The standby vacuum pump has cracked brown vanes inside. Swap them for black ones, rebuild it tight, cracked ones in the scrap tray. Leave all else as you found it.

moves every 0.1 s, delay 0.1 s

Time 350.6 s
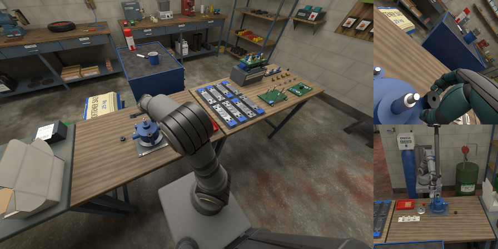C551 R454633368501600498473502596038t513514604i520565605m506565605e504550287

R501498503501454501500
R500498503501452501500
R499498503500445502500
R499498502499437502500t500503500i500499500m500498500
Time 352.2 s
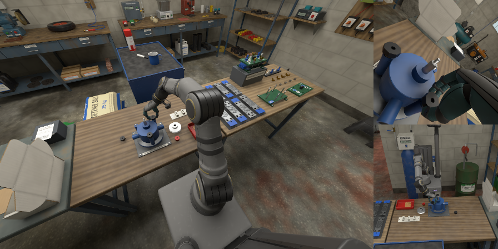C551 R453632368500600500401500486024t513520604i520556606m506557605e514558311

R501499501500570500500t501512497i500495499m500493498
R502499501501563500500t501513497i499494499m500492498
R502499501501555501500t501515496i499493498m499491497
R501499500501549501500t501515496i499492498m499489496
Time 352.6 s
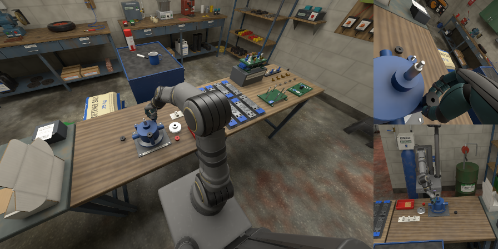C551 R454632369502600499418502558023t513521604i520556605m506557606e513551297

R501500500501547501500
R501500501501547500500
R501499501501549500500
R501499501501557499500e459512484
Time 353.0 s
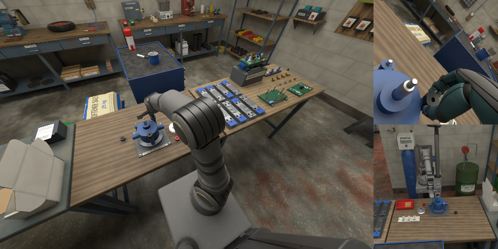C551 R454632368500600499460501592022t513522604i520556605m505557606e507550289

R501499501501565499500
R502499501501572498500
R502498501502576498500
R502499500501577498500
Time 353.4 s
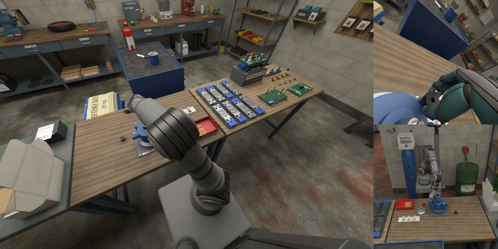C551 R454632369499600498527502596022t513521604i520556605m505556605e493555285

R501499500501577499500t500513496i499495498m500493497
R501499499500577499500t500506499i500498499m500497499
R501499499500573499500t501500500i500501500m500501500
R501500498499552499500t501499500i500502500m500501500
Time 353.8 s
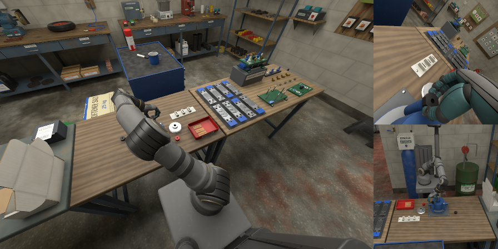C551 R454632369499600500591500541023t513520604i520555605m505556605e477570293

R501500499499525500500t501499500i500503501m500502500
R500500499499491500500t501498500i500503500m500502500
R500500500500464500500t500495500i500506500m500506500
R501499500500444500500t500494500i500507500m500506500
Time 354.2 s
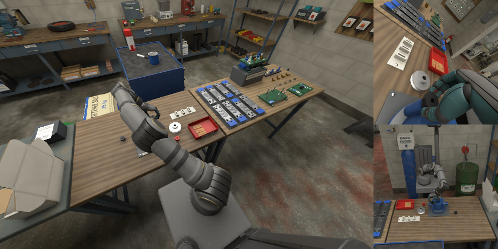C551 R454632369500600500600500503028t513518605i521558606m505559606e474580302

R501499500500434500500t499497500m500505499
R501499500500430500500i499502500
R500500499500429499500
R500500499500428499500
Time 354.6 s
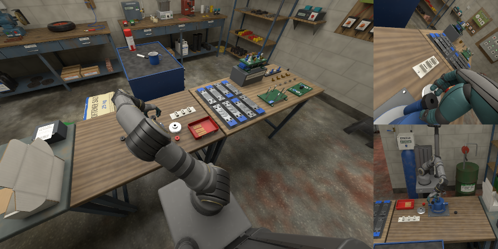C551 R454632369500600500577500564038t513514605i520565605m505565605e481565289

R500501499500429500500
R500501499500432501500
R500500499500436501500
R500499500501441501500
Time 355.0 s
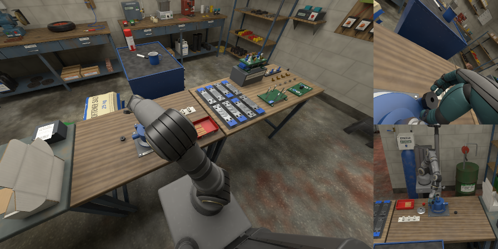C551 R454633369500600499508501600038t513514605i520564605m505565605e497553285

R500498501501447501500
R501497502501451501500
R501497503501452501500
R500497503501450501500
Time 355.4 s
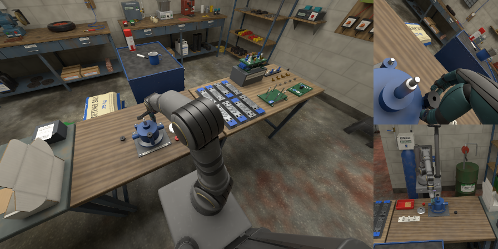C551 R454633368501600499448502585038t513514605i520564605m505565605e509550290

R499497503500447502500
R498498502499442502500
R498498502499436502500t500502500i500498500m500499500
R499498501499431502500t500506500i500495500m500496500
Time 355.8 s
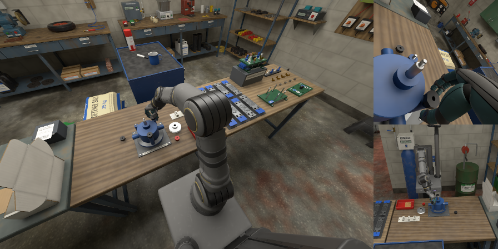C551 R454633368502600500410502543038t513514605i520564605m505565605e514552299

R500498501499431502500
R501499501499447502500t500505500i500495500m500496500
R502500501499469501500t500502500i500495500m500496500
Rt500499500i500495500m500496500
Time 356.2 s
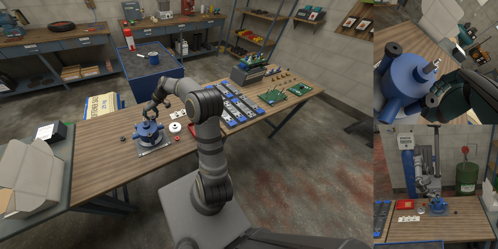C551 R453632368501600501404501471029t513518605i520559605m505561605e514561314

Ri500495500m500496500
Ri500500499m500496501
Rm500496501
R501500501500508500500t500506499i500496499m500499499
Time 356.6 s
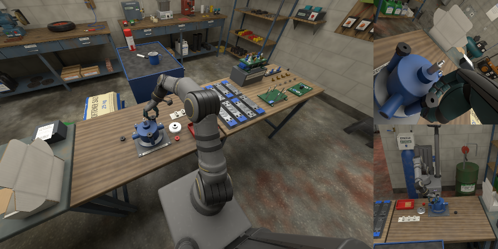C551 R454632368500600500408500460027t513518605i520556606m505557605e513563317

R500500501500529500500t500511498i499493499m500497498
R500500501500549500500t500511498m500496498
R501499500500563500500t501512497i499493498m500495498
R501499501501567500500
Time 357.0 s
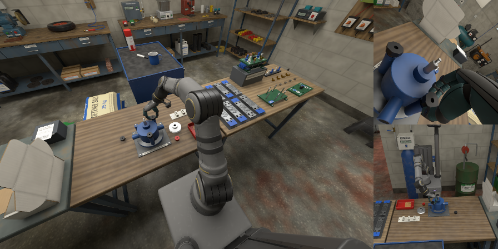C551 R453632369501600500401501484024t513519604i520555605m505556605e514559312

R502500501501564500500t502512497
R502500501501560500500t502513497i499493498m500495498
R502500501501555501500t502515496i498491498m500493497
R501499501501550501500
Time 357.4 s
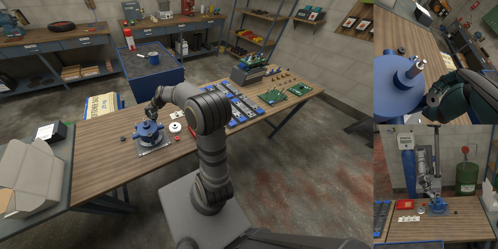C551 R454633369502600499415502553023t513521604i521556605m505557605e514551298

R500499500501547501500
R500500500500549501500i498489497
R501500501501553500500
R501499501501558499500e459511483
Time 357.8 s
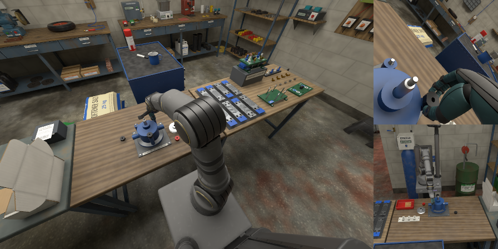C551 R454633368500600499456501590023t512522604i520556605m505557605e508550289

R502499502502563498500
R502499501502568498500t503513497m500492498
R502499501502571498500
R502499500501572498500
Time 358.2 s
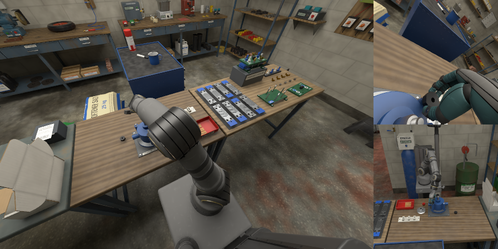C551 R454633369499600499522502597023t513521604i520555605m505557605e494554285

R501499500500571499500
R501499499500571500500t501511498i499494499m500497499
R501500499500570500500t500503500i500499500m500499500
R500500499500563499500t501500500i500501500m500501500
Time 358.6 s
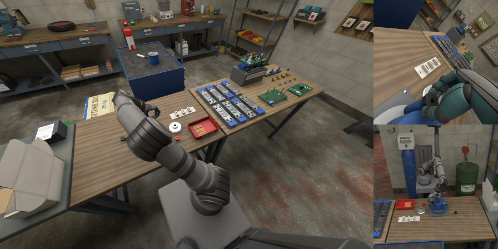C551 R454632369499600500586500551023t513520604i520554605m505556605e479568291

R500500499499541499500t501499500i500502500m500501500
R501500499499513499500t501498499i500502499m500502499
R501500499499479500500t500497500i500503500
R501499499500453500500t500494500i500508500m500506500
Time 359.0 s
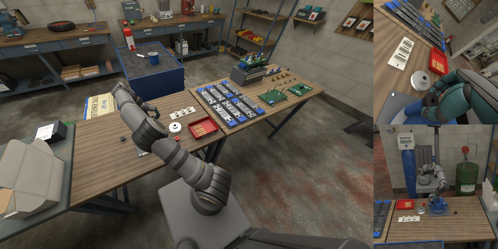C552 R454632369500600500600500500027t514518605i520557605m506559605e474581303

R501499500500436500500t499496500m500506500
R501499500500428500500
R501500500500424500500
R500500499500422500500
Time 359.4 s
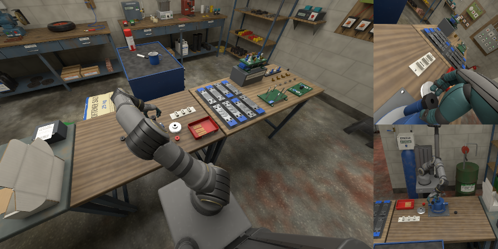C551 R454632369500600500588500547037t513514604i520564606m506564605e479567291

R500501498500422500500
R499500498500425500500
R499500498500434500500
R500499499501443501500
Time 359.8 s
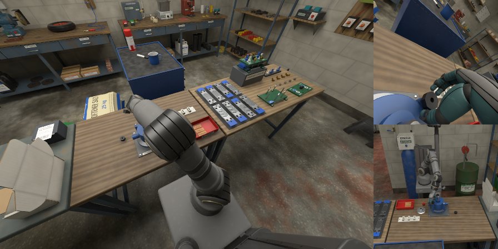C551 R454633369500600499511501599039t513514604i520565605m506565605e496553286

R500498501501449501500
R501498502501452501500
R501497503501453501500
R501498503501454501500
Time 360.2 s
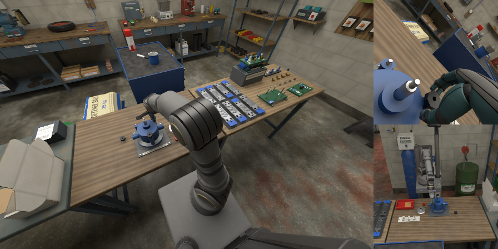C551 R454633368501600499451502587039t513514604i520565605m506565605e508550290

R500497502500448501500
R499498501500439502500t500501500i500499500
R498497501499431502500t500505500i500494500m500496500
R498498502499426503500
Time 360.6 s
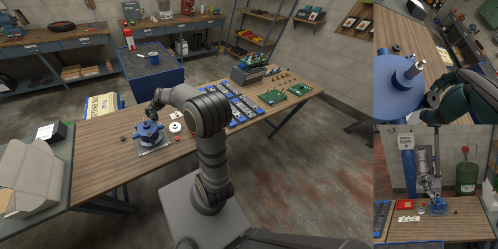C551 R454633368503600500412502547038t513514604i520565605m506565605e514551298

R500498502499439502500t500505500i500494500m500496500
R502499501499462502500t500504500i500494500m500496500
Rt500499500i500494500m500496500
R501500500500494501500i499494500m500496500
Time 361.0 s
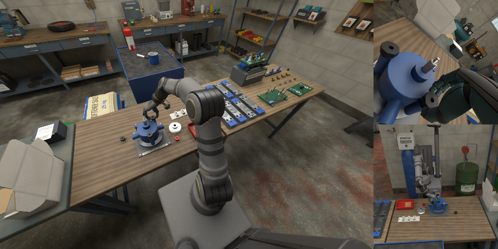C552 R453632368501600500402501480028t513519604i521558606m506560605e514559312

Ri499499499m500496500
Rt499500500i499498499m499500500
Rt500507499i499494498m500498499
R501500501500506500500t501513497i499491498m500495498
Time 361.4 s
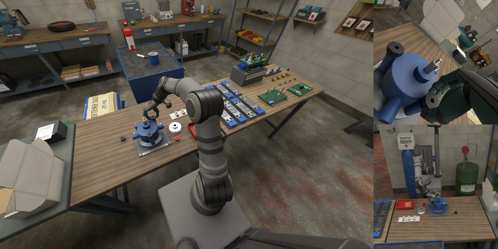C551 R454632368500600500403500475027t513517604i520556605m505557605e514560314

R500500501500526500500t501517496i499489497m500493497
R500500501500549500500t501515496
R501499501500566500500i498489497m499493498
R502500501500572500500
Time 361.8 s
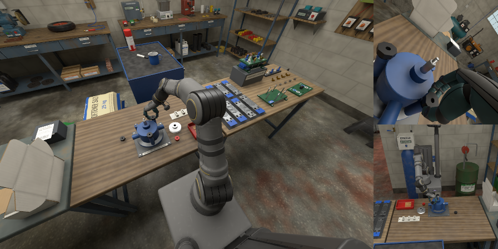C551 R453633369500600500400500497023t513520604i521554605m506556604e515557309

R502500501500566500500t502515496
R502499501501557501500
R502499501501550501500
R501500500500547501500
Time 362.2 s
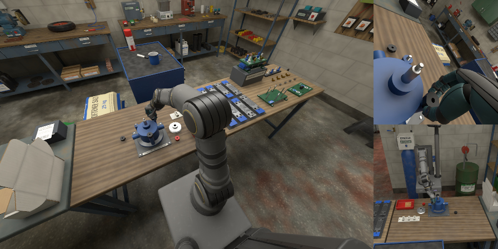C551 R454633369501600499425501566022t512521604i521555606m505556605e513550295

R501500500500547500500
R501500501501548500500
R502499501501554499500
R502499501501563499500e453517487
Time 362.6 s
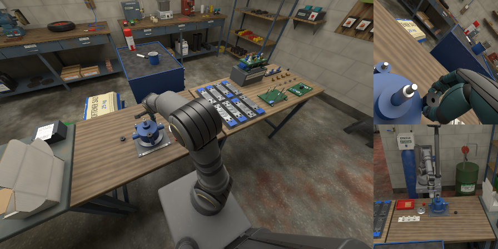C551 R453633368499600498469501595022t512521604i521555606m505557605e505550288

R502499501501571498500
R502499501501575498500
R502499500501577498500
R502499499501577499500t502514497i498490497m500495498
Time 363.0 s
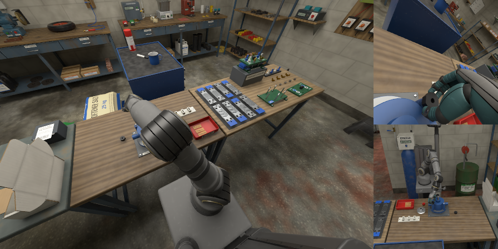C551 R454633369499600499541501591022t513520604i520554606m505556605e490557286

R501499499500576499500t501507499i499496499m500498499
R500500498500576499500t500501500i500501500m500501500
R500500498499560499500t500499500i500502500m500501500
R501500498499534499500i500502500m500501500
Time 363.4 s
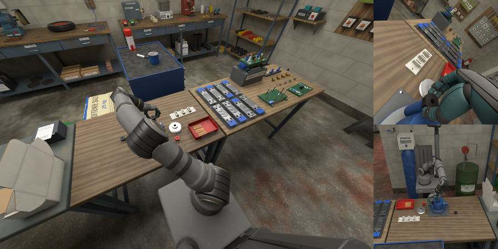C551 R454632369499600501596500527024t512519604i520554606m505557605e476574296

R501500498499501500500t500498500i500502500m500501500
R501500499499471500500t500497500i500503500m500503500
R500499500500449500500t500494500i500510499m500507500
R501499500500437500500t501496500i499509499m500506500
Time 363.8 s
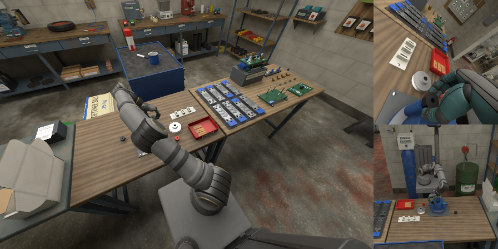C551 R454633369500600500600500510028t512517604i521558606m505559605e474578300

R501499500500432500500t501498500i499505500
R501500499500430500500
R500500499500429500500
R499500499500429500500
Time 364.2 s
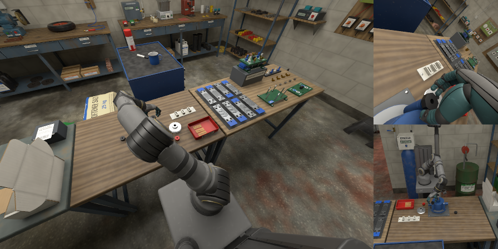C551 R454632369500600500575500566039t513514604i520566605m505565605e483563288

R499500499500431500500
R499501499500434500500
R500500499501439501500
R500498501501445501500
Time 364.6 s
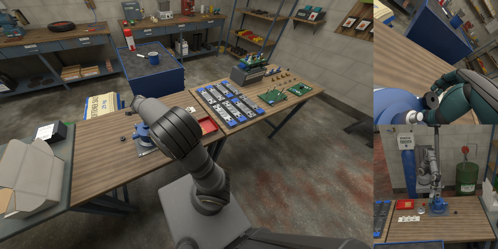C551 R454633369501600498497502600039t513514604i520565606m505565605e499552286

R501497502501450501500
R501497503501453501500
R501498503501452501500
R500497503500450502500
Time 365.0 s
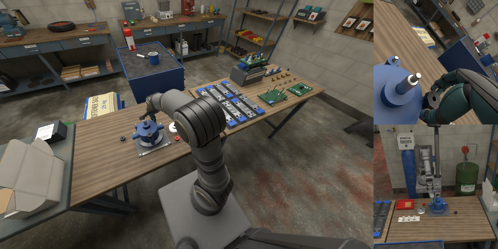C551 R454633368502600499447502585039t513514604i520565606m505565605e510550291

R499498502500445502500
R498498502499439502500
R498498501499434502500t500505500i500495500m500495500
R499498501499431502500
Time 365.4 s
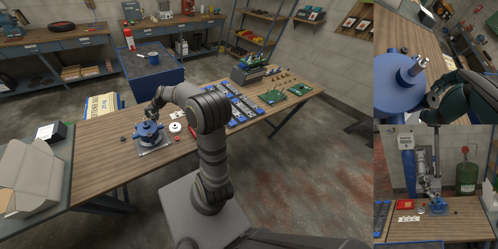C551 R454633368502600500406502534039t513514604i520565606m505565605e514552301

R501499501499442502500i500494500
R502500501499463502500t500504500i500494500m500495500
R502500501500482501500t500499500i500494500m500495500
Ri500494500m501495500
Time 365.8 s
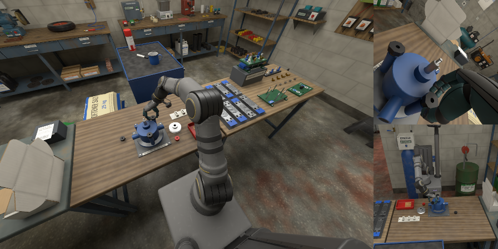C551 R453633368500600500405500469028t513518604i520558606m505559605e514561315

Ri500499499m501495500
Rt500506499i500496499m500498499
R502500500500504500500t500513498i499493498m500496498
R501500500500523500500t501517496i499491497m499494496
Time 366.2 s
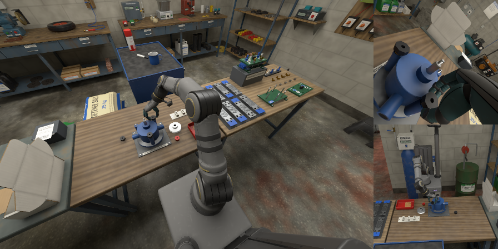C551 R453633369500600501407500463026t513517604i520556605m506556606e514562316

R501500500500544500500t500510498i499493498m500495498
R501500501500560500500t501510498
R501499501500566500500
R502499501500564500500t502511498
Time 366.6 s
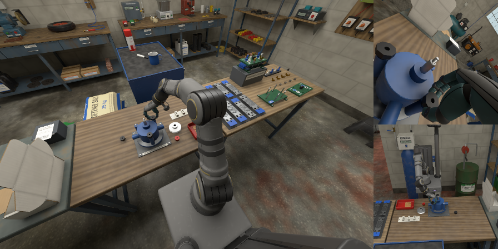C551 R453633368500600500400500500024t512519604i520555605m506556605e515556308

R502500501500559500500
R502500501500554501500t503513497i499492498m499493498
R501500501501550501500t503514496i498491497m499492497
R501500500501547501500
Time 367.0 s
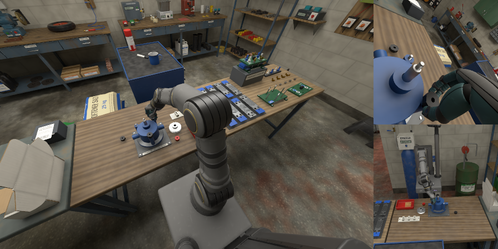C551 R454633369501600499419502558023t512520604i520556605m506557605e513550296

R501500500501547500500t501513497i498490497
R501500500500551500500
R501499501501556499500
R501499501501562499500
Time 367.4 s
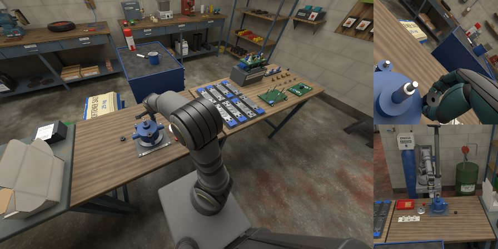C551 R454633368500600498467502594023t513521604i520556605m505557605e506550288

R502499501502567498500
R502499501502570498500e445531500
R502499500501571498500
R501499500501571499500
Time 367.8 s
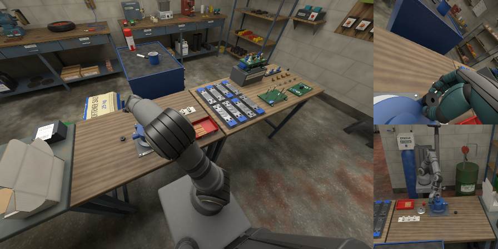C551 R454633369499600499537501593023t513520604i520555605m505556605e491556286

R501499499500570499500t501512497i499493498m500495498
R501499499500570499500t501505499i500498499m500498499
R501499499500567499500t501500500i500501500m500501500
R501500498499548499500t501499500i500502500m500501500
